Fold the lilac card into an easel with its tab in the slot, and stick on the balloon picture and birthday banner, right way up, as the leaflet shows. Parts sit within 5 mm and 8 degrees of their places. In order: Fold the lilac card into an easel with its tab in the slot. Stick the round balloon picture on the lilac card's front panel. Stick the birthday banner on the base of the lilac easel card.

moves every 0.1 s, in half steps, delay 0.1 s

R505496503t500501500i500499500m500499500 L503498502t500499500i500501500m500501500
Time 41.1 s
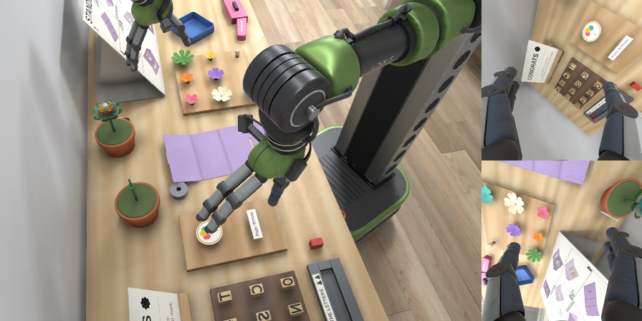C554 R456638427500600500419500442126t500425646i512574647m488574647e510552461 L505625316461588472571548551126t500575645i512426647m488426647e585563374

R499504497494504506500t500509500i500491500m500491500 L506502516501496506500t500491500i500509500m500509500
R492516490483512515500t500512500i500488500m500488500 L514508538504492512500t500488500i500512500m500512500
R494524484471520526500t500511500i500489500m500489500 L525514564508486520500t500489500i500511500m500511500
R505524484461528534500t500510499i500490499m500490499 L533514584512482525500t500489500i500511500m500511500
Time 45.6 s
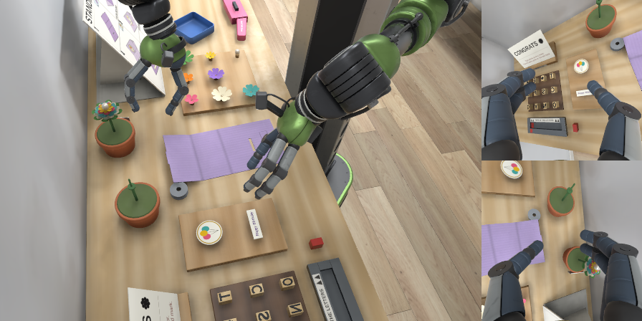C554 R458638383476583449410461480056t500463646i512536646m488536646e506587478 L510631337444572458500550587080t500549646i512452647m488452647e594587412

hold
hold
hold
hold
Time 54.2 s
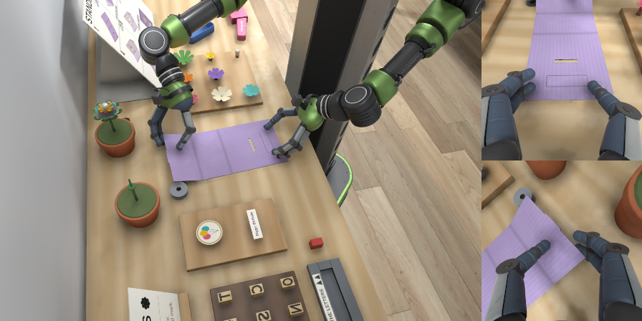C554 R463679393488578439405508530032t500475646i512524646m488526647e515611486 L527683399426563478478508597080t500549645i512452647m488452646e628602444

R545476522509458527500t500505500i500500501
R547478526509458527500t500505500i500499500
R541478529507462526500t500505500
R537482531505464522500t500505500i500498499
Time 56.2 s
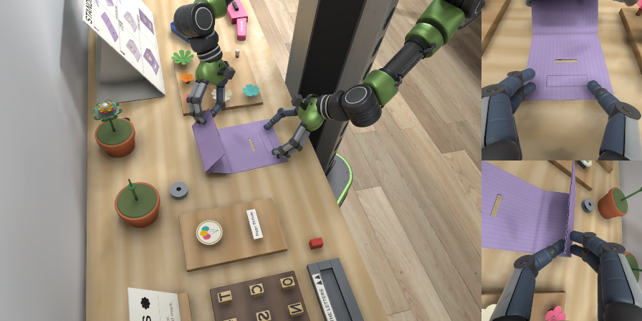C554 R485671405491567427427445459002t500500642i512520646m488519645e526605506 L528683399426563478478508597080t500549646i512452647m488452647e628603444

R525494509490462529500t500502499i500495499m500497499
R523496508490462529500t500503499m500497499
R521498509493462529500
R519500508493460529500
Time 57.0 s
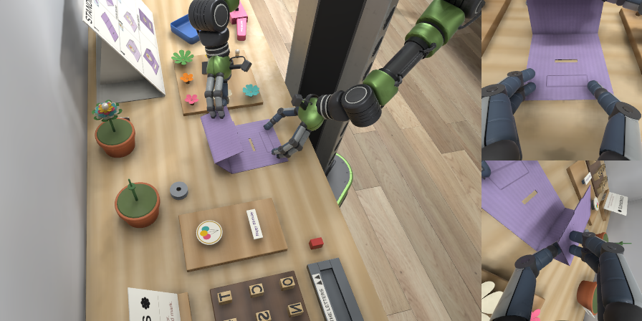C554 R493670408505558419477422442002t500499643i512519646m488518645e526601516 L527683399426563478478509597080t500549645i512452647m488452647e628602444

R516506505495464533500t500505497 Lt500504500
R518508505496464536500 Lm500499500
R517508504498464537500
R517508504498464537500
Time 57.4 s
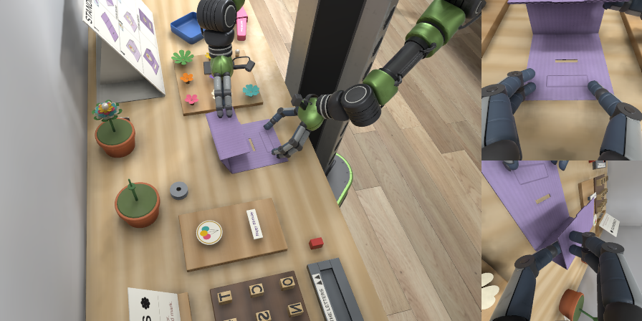C554 R496670409510557419504418443003t500499644i512519646m488518645e523600521 L527683399426563477478509597080t500549645i512452647m488452646e628603444

R514508504499464535500 Lt500504501
R514510504499464535500
R515510503499464535500
R513510502499466535500 Lm500500501
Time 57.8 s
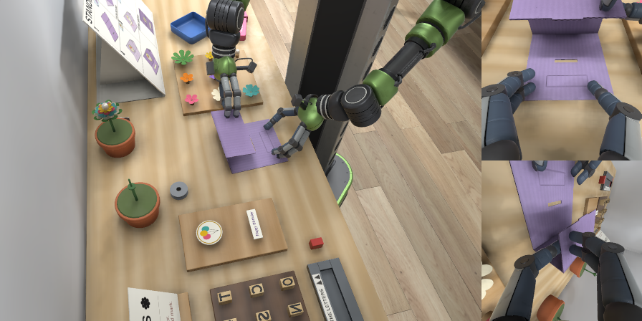C554 R499672410515559420531421448003t500498644i512519646m488518645e518598524 L527683399426563478478508597080t500549645i512452647m488452646e628603444

R513510502499464535500
R511512502499464535500
R511512502499464535500t500507496i500495499m500498500
R509514501499464535500
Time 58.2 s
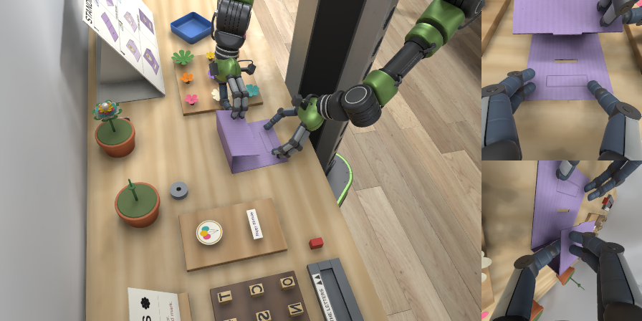C554 R501673411519561423556429458003t500498644i512519646m488518645e512598526 L527683399426563478478508597080t500549646i512452647m488452646e628603444

R510514499501464534500
R508514498501462534500
R508512498504462534500
R507512497505462532500
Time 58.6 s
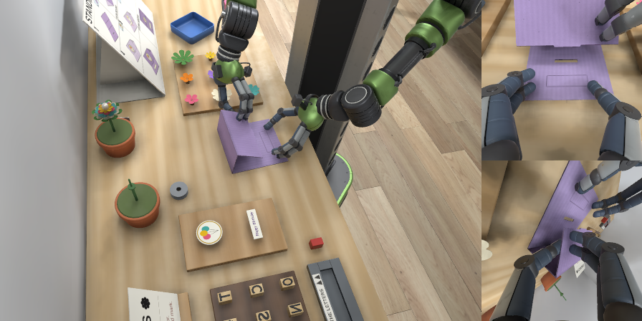C554 R503676411523565427576442472003t500499643i512520646m488518645e507598527 L527683399426563478478508597080t500549646i512452647m488452647e628603444

R506512499506468528500
R504510498505472522500
R501508498503482514500
R501504498502490508500 Lm500499501
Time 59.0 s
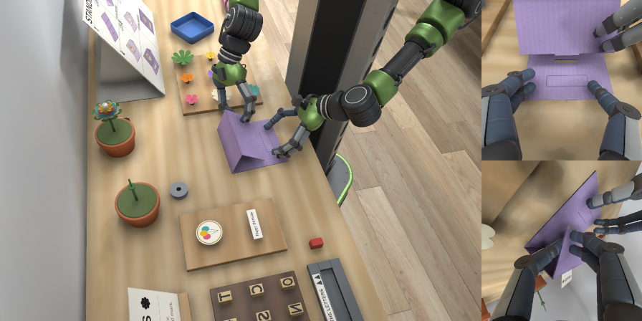C554 R504677411525570433588455485003t500499643i512520647m488518645e504599526 L527683399426563478478508597080t500549646i512452647m488452647e628603444

hold
hold
Lt500505500
Ri500493498m500500501
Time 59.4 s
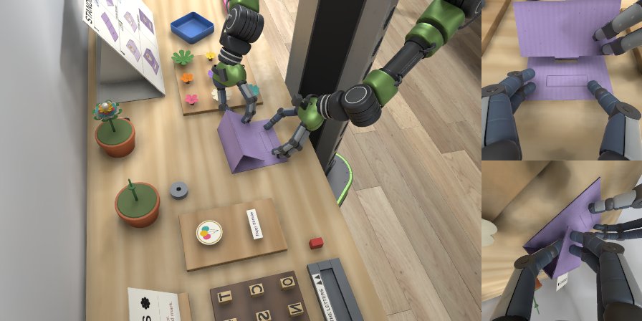C554 R504678411525571434589457487002t500499643i512520647m488518645e504599526 L528683399426563478478509597080t500549646i512452647m488452647e628602444

R499506497502496504500
R501516498504486512500
R502524497505476518500
R505526496507470522500
R503522495507470522500m500498499 Lm500499500
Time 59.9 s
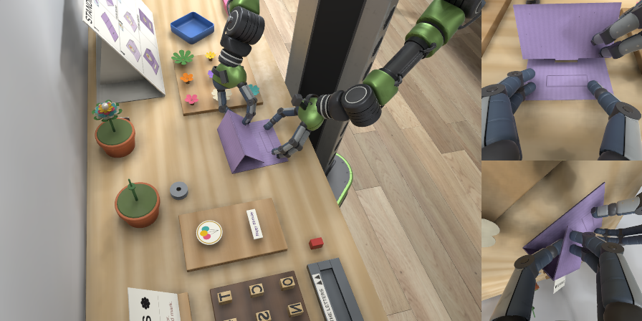C554 R505680411526574438593463494002t500500643i512519646m488519646e503600524 L527683399426563478478509597080t500549646i512452647m488452647e628602444

R501518496507476519500
R494512494503484514500 Lt500505499
R491508496502490508500
R486508496501494506500
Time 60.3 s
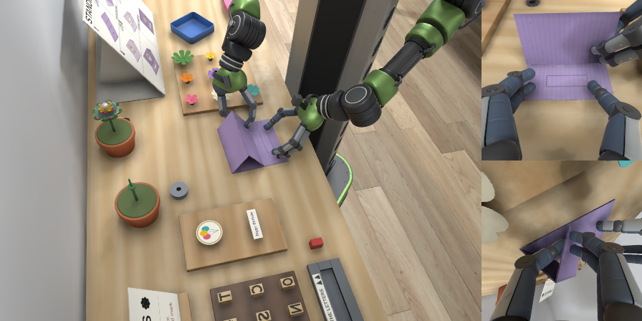C554 R505682411526578443596472506001t500501642i512520646m488519645e503600523 L527683399426563478478509597080t500549645i512452647m488452646e628603444

R484508495t500503499i500492498m500496500 Lt500505500
R484506495
R486506496i500492498
R491504496i500492498m500495499
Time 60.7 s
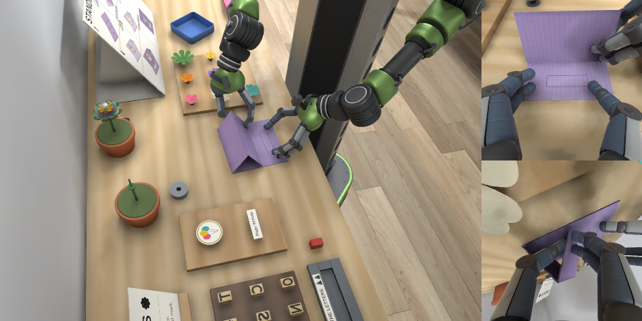C554 R503682411527578444596473508001t500502642i512520646m488520646e505601522 L527683399426563477478509597080t500549645i512452647m488452646e628603444

R498500499m500494499
R501500498i500491497
Lt500505501
R498502499500500500500t500502499i500492498 Lm500498501
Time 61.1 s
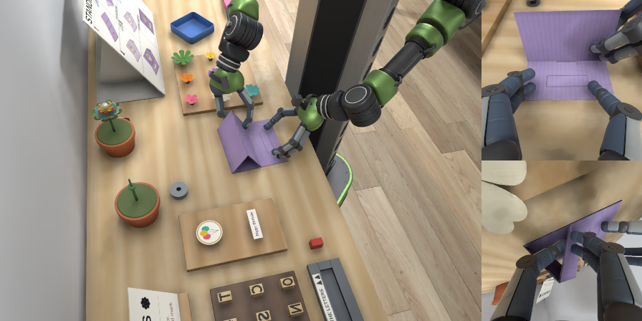C554 R503682411526578444596473508001t500502642i512520646m488520646e504601522 L527683399426563477478509597080t500549645i512452647m488452646e628603444

hold
Ri500493498
hold
Rt500502499i500495498m500497499 L502516501
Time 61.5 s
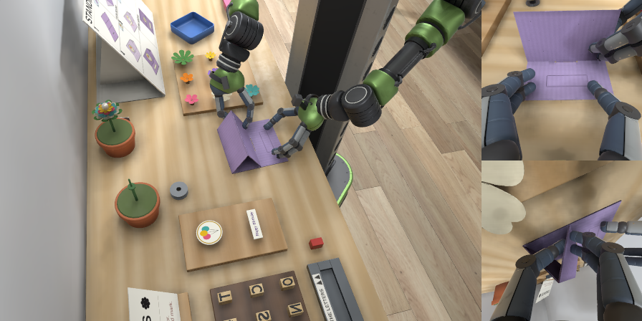C554 R503682411526578444596473508001t500502642i512519646m488519646e504601523 L528683399426563478478508597080t500549646i512452647m488452647e628603444

Rt500501500i500498500m500499500 L500508500501500498500
Rt500499500i500501500m500501500 L500500500500500500500
R497500501t500498500i500502500m500502500 L498494499t500505499
R495498504t500496500i500503500m500503500 L498488499m500499500
R491494511t500495500i500504500m500504500 L498476499t500494500i500504500m500505500
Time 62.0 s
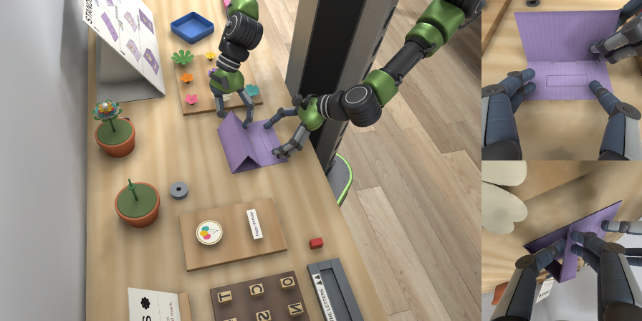C554 R503682411526578444596473508003t500501642i512521647m488521646e504601523 L528682399426563478478508597084t500553646i512452647m488451647e628603444

R485490516t500477502i500511500m500512500 L503464499t500486500i500509499m500510499
R478484526501500498500t500471503i500517500m500517500 L507444500501500498500t500497500i500499499m500500499
R473478535t500475502i500512500m500512500 L509430494504498498500i500496500
R467472540t500485501i500505500m500504500 L490428465514494497500
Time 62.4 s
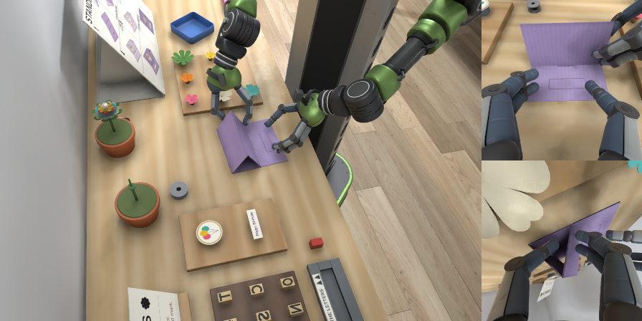C554 R501681413527579444596473508033t500481644i512531647m488531647e508599525 L528677399426563478478508597070t500545646i512457646m488457647e630601446

R465466539i500498500m500498500 L467438430523492494500t500502500m500497500
R464458534503496502500i500496500m500496500 L449452399531490489500
R465450525508492505500 L442464383531490485500
R472444510518484512500 L444476377529490481500
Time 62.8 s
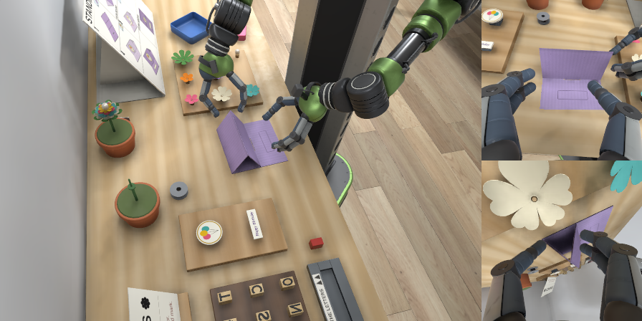C554 R495675420527579445596473509050t500467645i512534647m488534647e523595528 L523666389429569483474497596080t500549645i512452647m488452646e618606442

R480440494527478518500 L443482375525492476500
R482446469533474519500 L442490376520492470500
R480456446535476520500 L439492378515492462500
R478470428531480518500 L435494381512490456500
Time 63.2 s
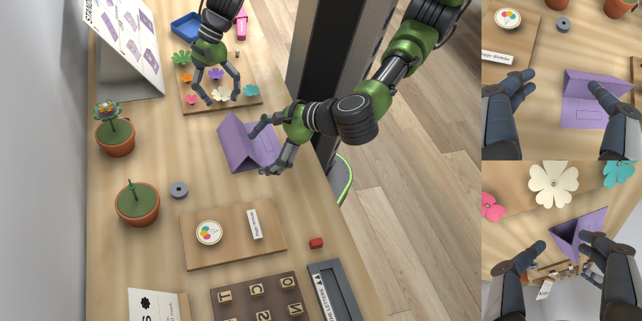C554 R491666419525588461597480517049t500467645i512533647m488533647e519599523 L514663368440580490468487594080t500549645i512452647m488452646e602612423

R478480416528484519500 L430494380511488450500
R483490410529486521500 L426494382512484446500
R488494409530486524500 L423494387511480443500
R494498407531486525500 L420494395513478444500
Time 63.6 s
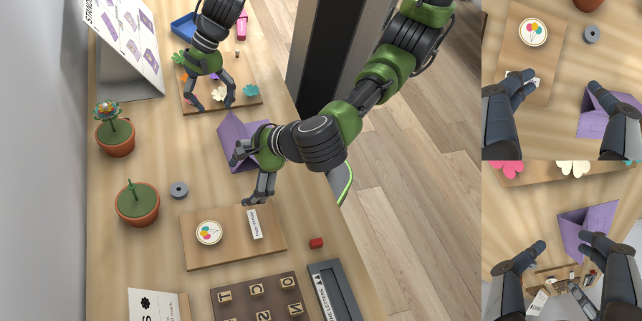C554 R487663406518596479596488523049t500467645i512533647m488533647e509608504 L503663349466594493458491591080t500549645i512452647m488452646e582610399

R497500410532488528500 L420496402512478448500
R500502423527490525500 L433496423511482457500
R502500439520494520500 L452496445509486468500
R504500464511496512500 L475496472
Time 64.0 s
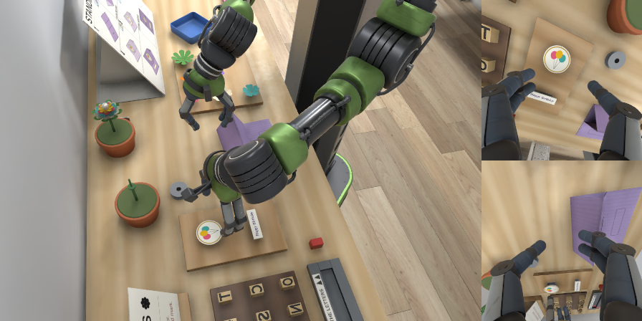C554 R486663392504600496596497528049t500467645i512533647m488533647e505612484 L491663333494600498447498585080t500549645i512452647m488452646e562598380

R503498485506498506500 L490496489503496492500
hold
hold
R502500501
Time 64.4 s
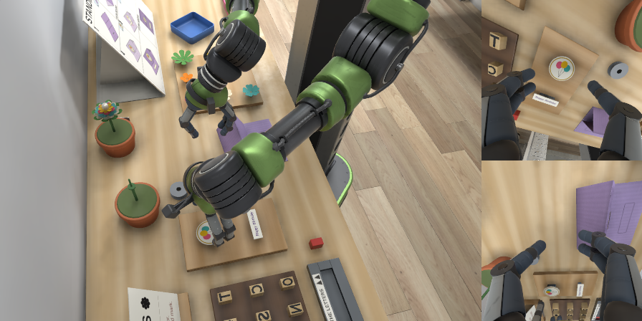C554 R486663389500600500596500529049t500467645i512533647m488533647e505612480 L489663331500600500444500583080t500549645i512452647m488452646e559595377

hold
hold
hold
R502500504
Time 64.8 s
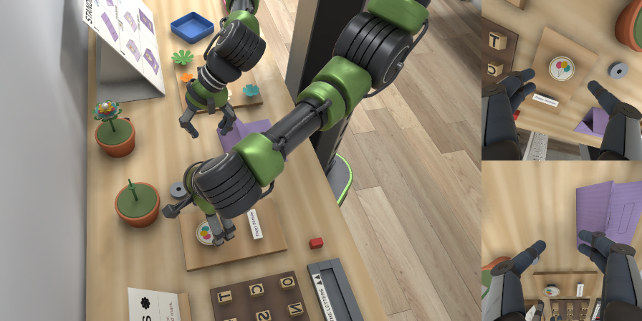C554 R486663388500600500596500529049t500467645i512533647m488533647e505612480 L489663331500600500444500583080t500549645i512452647m488452646e559595377

hold
hold
hold
hold
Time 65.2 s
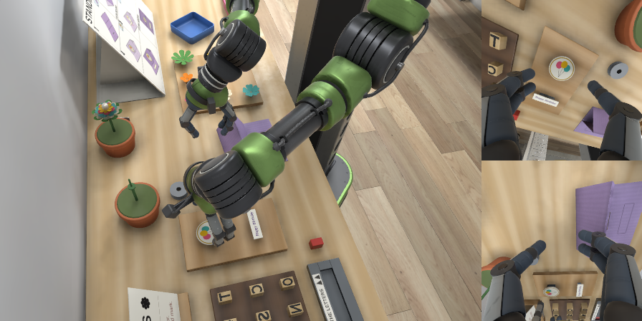C554 R486663389500600500596500529049t500467645i512533647m488533647e505612480 L489663331500600500445500583080t500549645i512452647m488452646e559595377

L501518503t500495500i500505500m500505500
L501538503
L501554503t500495500m500505500
L501558503t500495500i500505500m500505500
L502550501t500495500i500505500m500505500
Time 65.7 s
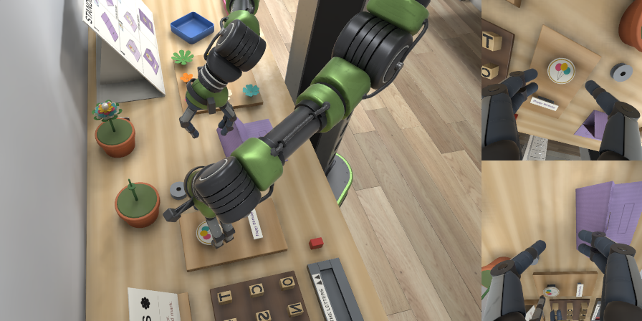C554 R486663389500600500596500529049t500467645i512533647m488533647e505612480 L489669331500600500445500583071t500544645i512457647m488457646e557593376

L502540501t500495500i500505500m500505500
L502524501t500495500i500505500m500505500
L502514501t500495500i500505500m500505500
Lt500495500i500505500m500505500
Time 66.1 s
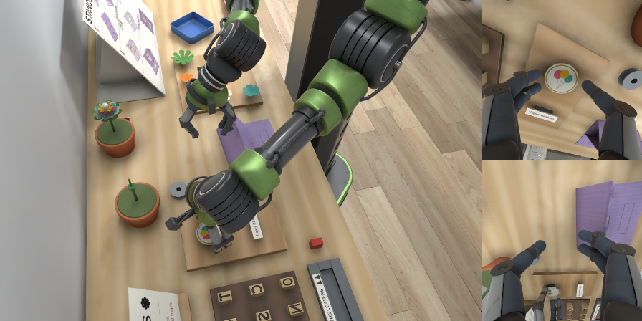C554 R486663389500600500596500529049t500467645i512533647m488533647e505612480 L489676331500600500445500583059t500538646i512462647m488462646e556592374

Lt500495500i500505500m500505500
Lt500495500i500505500m500505500
Lt500495500i500505500m500505500
Lt500498500i500505500m500505500
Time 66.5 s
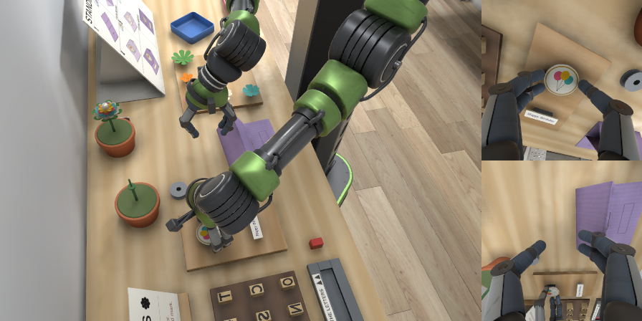C554 R486663389500600500596500529049t500467645i512533647m488533647e505612480 L489676331500600500444500583049t500533646i512467647m488467646e556592374

Lt500501500i500501500m500505500
Lt500498500i500502500m500501500
Lt500493499i500504499m500502500
hold
Lt500493499i500505499m500504499
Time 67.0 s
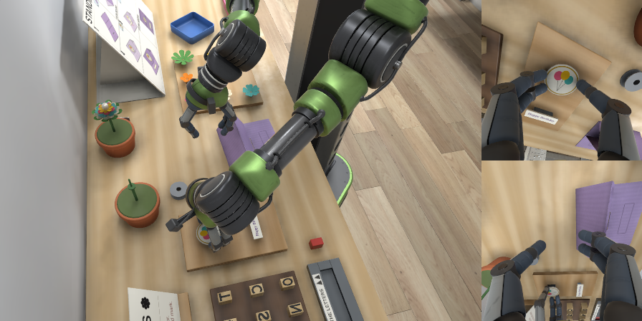C554 R486663389500600500596500529049t500467645i512533647m488533647e505612480 L489676331500600500445500583041t500529645i512471647m488470647e556592374

Lt500495499i500505499m500505499
Lt500495499i500506499m500506499
Lt500494499i500506499m500506499
Li500507499
L501498503t500493498m500507499
L500490500
R502500501502500501500 L498478499
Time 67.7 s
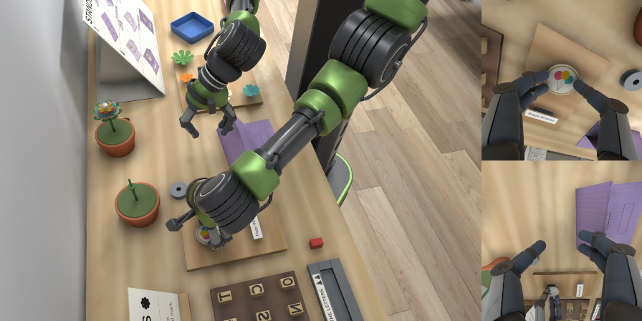C554 R486663389500600500596500529049t500467645i512533647m488533647e505612480 L489676331500600500445500583037t500526645i512473646m488472646e556592374

R503500499 L497460498
R501500498504502501500 L501444503501500503500
R502500497504502501500 L508436513500500507500
R501500496507502500500 L525444535499500516500
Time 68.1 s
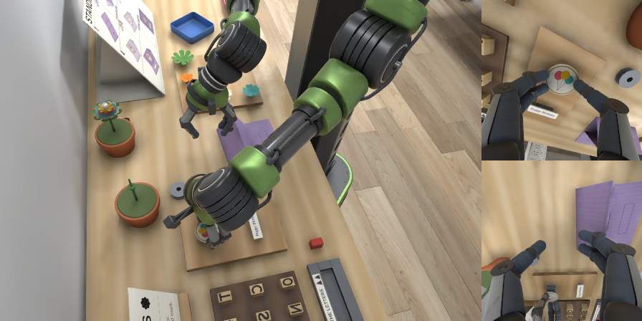C554 R486664389500600502596500529049t500467645i512533647m488533647e505612479 L488670331499600500445499583037t500527645i512473646m488473647e558594377

R503500495509502501500 L547468567496500528500
R502498494509502501500 L565486595495498537500
R503498495509502501500 L575494611491498542500
R502500497508502503500 L579490616490498544500
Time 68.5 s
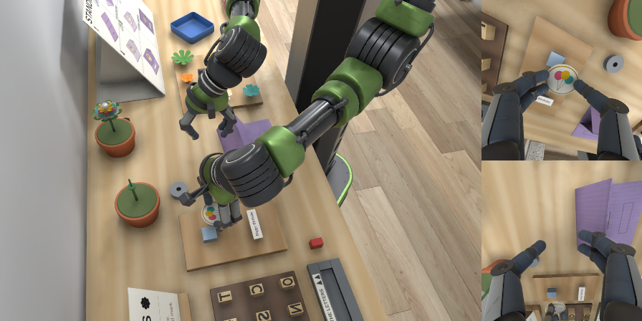C554 R486664387500600506596499528049t500467645i512533647m488533647e505612475 L495664341484599498445493583037t500527645i512473646m488473647e576607393

R502502497508502503500 L582486616490496544500
L580486615489496546500
R500502500501500498500 L580490615487492546500
R499502504497498498500 L576496617485492548500
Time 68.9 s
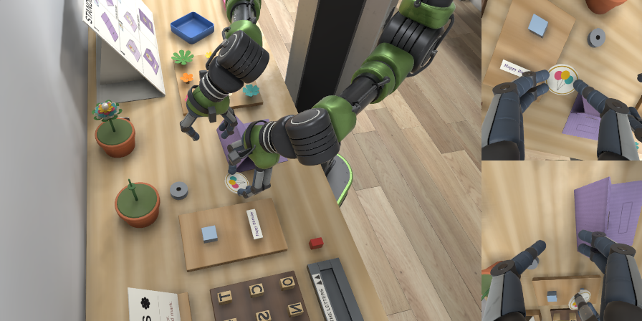C554 R487664387499600510596499527049t500467645i512533647m488533647e505612473 L506662357463593493446485583037t500527645i512473646m488473647e593612411

R500502507492498497500 L568502623486492551500
R501502510491498499500 L553508628487494553500
R503504509490500501500 L539514631487498553500
R502504508490500501500 L531524628485500552500
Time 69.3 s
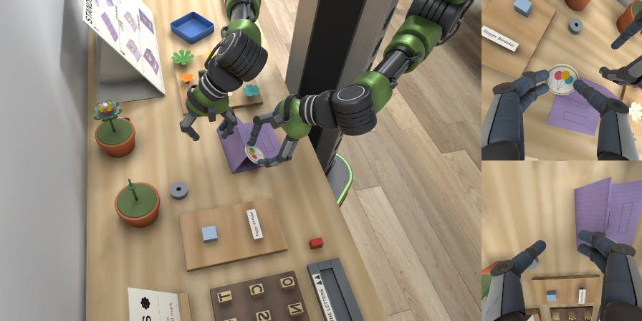C554 R486664387500600507596498528049t500467645i512533647m488533647e505612475 L516662376440578484448476582037t500526645i512473646m488473647e613609436

R500504507490498501500 L529534620483500548500
R500502507493498500500 L523544596484498540500
R500502507494498498500 L506548564488496526500
R499500504 L494540532493496514500
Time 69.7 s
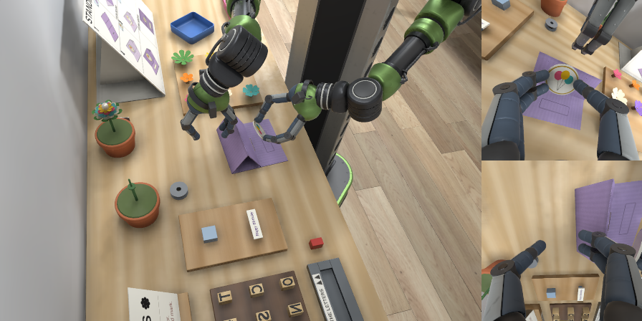C554 R487665389500600502596500529049t500467645i512533647m488533647e505612479 L521667397420555477455470584036t500526645i512473646m488473647e631601445

L490526512
hold
hold
hold
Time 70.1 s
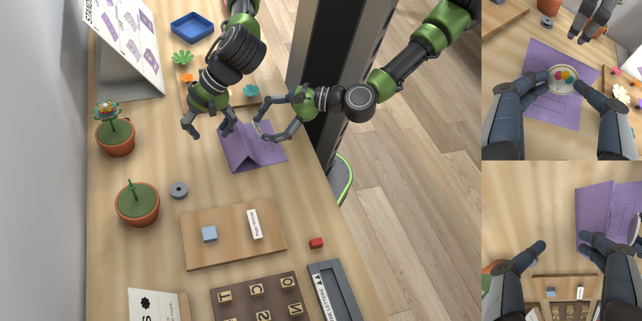C554 R487665389500600500596500529049t500467645i512533647m488533647e505612480 L520672399418551475455470584036t500526645i512473646m488473647e632602442

hold
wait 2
R503518502 L494502498
R506534502 L488506497
R508550503500498500500 L480512494
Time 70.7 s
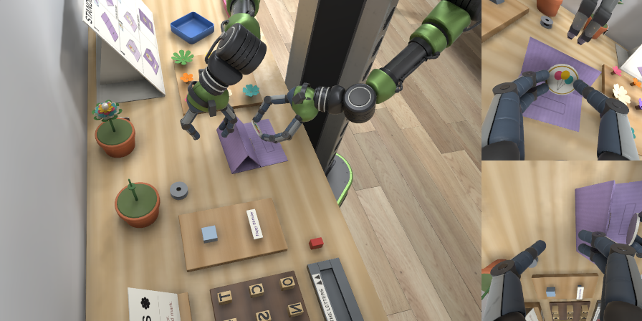C554 R487666389500600500596500529049t500467645i512533647m488533647e505612480 L519672399418551475456470584036t500526645i512473646m488473647e631602442

R508552503 L477514495
R508544503 L476514494
R508534503 L477514495
R508520503 L480512494
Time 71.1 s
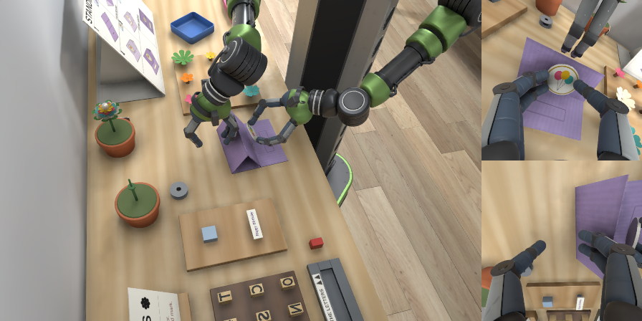C554 R488674389500600501595500530049t500467645i512533647m488533647e505612480 L516674398418551475456470584036t500526645i512473646m488473647e629604438

R508510503 L483510496
R505504503 L486508496
L489508498
L491506499
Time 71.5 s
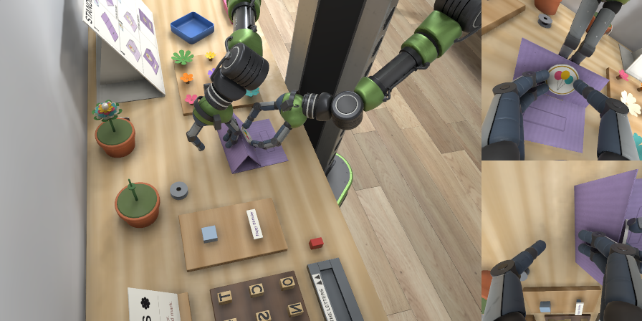C554 R489676389500600500595500530049t500467645i512533647m488533647e505612480 L513676397418551475456470584036t500526645i512473646m488473647e627605436

L493504500
hold
hold
Rm500502500
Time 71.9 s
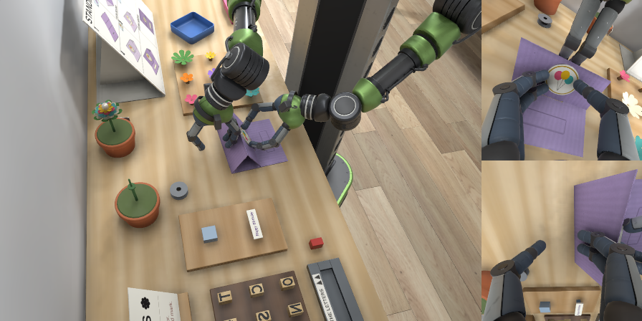C554 R489677390500600500595500530047t500467645i512532647m488531646e505612480 L512676397418551475455470584037t500526645i512473646m488473647e626606435

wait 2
R498498499i500502500m500503500 L500500500t500495499i500505499m500505499
R497494498 L503498502t500502500i500498500m500498500
L505496503t500511501i500491500m500491500
R498494499 L505496503t500513501i500488500m500488500
R496490499i500499500m500500501 L508494503
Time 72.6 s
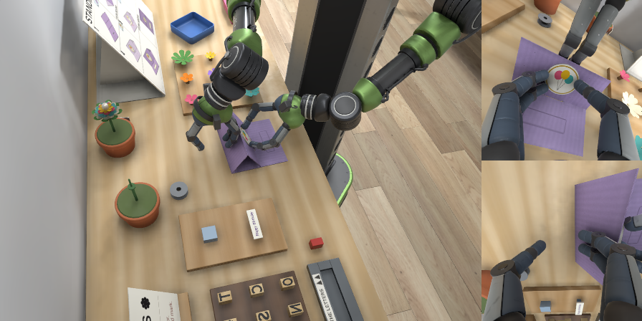C554 R489676389500600500595499530049t500467645i512533647m488533646e505612480 L512676397418551475456470584046t500532645i512469646m488469647e627605435

R494484498m500499500 L512490503
R488470497 L523482505t500502500
R485456490 L532472506
R493442474500502500500 L539456502
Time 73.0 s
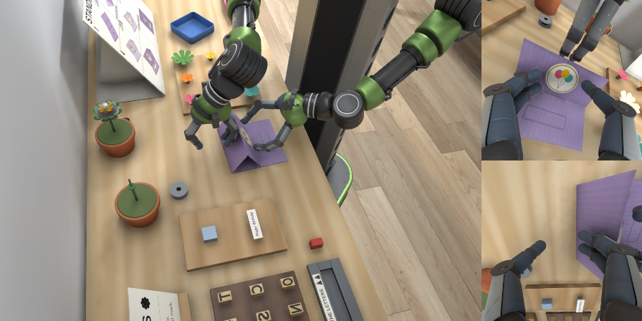C554 R487673389500600500595500530049t500467645i512532647m488533646e505612480 L515674397418551475456470584061t500539646i512462646m488461646e629604438

R509438453501504498500 L540446490
R535452425501506498500 L528450456
R554470399501508498500 L513464422501502498500
R567484383501510498500 L501474393501506498500
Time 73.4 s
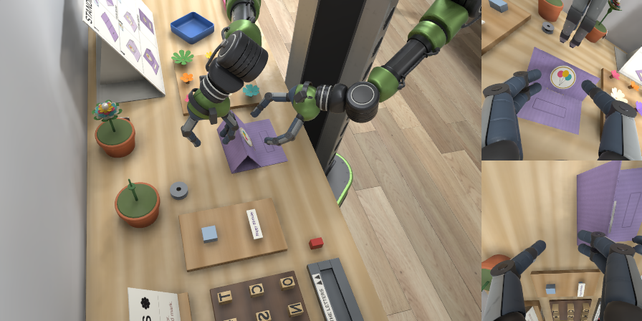C554 R489664380501600501596499528049t500467645i512532647m488533646e505612468 L520666394418551475456470584061t500540646i512461646m488461646e626602447

R569486376501512498500 L500480383501508498500
R569484376501514498500 L510484380
R569482376500514500500 L525488385503500499500
R568488377499512502500 L548494398500496500500
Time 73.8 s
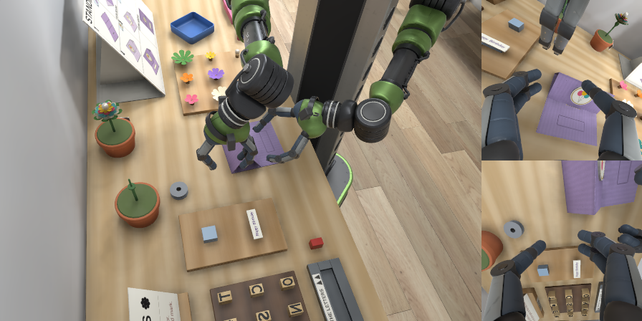C554 R500662360502600502598498521049t500467645i512532647m488533646e508607446 L521663376417552478459470586061t500540646i512461646m488461646e610608442

R566496381496510502500 L566500414499494502500
R556508400496508502500 L571504439497494501500
R540514424497508501500 L562506460
R524514456 L540502479
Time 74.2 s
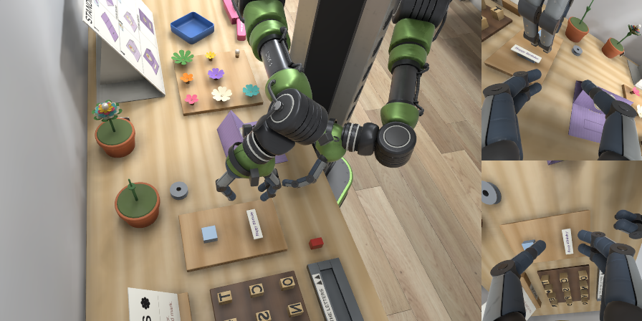C554 R511662341500600501599500515049t500467645i512532647m488533646e514597427 L531663361417551476456469585061t500540646i512461646m488461646e601609439

hold
hold
hold
hold
